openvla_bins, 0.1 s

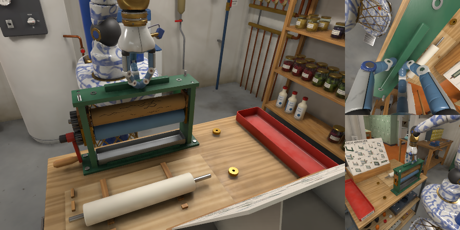R -90 -87 621, -1 86 51, 39 48 -79, 6, tips 0 -22 145, 3 3 147, -6 3 145. Base. Camera 519, 2 -84 -54

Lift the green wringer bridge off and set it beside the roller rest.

128 125 126 128 128 128 81 128 128 128 128 128 128 128 128 128 128 128 128
